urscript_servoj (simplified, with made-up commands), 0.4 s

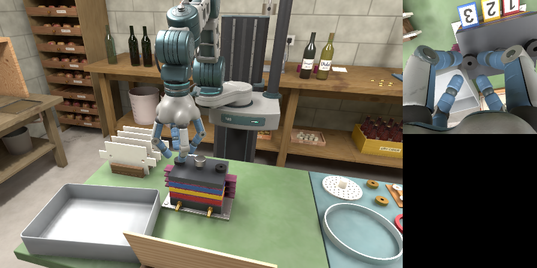R joints 37 -37 19 96 1 65 -31, 590 -99 162, 0 0 -100, 86 51 0, 38, tips 0 -29 158, 29 0 158, 0 29 157, -29 0 158. Torso joints 546. Base. Camera 1117 77 510, -86 -19 -48, -22 98 1
servoj([0.6376, -0.6413, 0.3398, 1.6718, 0.0113, 1.1277, -0.5361])
rq_move(194)
set_thumb([0.000, -0.029, 0.158])
set_index([0.029, 0.000, 0.158])
set_middle([0.000, 0.029, 0.157])
set_ring([-0.029, 0.000, 0.158])
set_torso([0.546])
set_base([0.000, 0.000, 0.0000])

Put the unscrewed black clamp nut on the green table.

servoj([0.6327, -0.6344, 0.3678, 1.7202, 0.0100, 1.0518, -0.4404])
rq_move(193)
set_index([0.029, 0.000, 0.157])
set_base([0.000, 0.000, -0.0002])
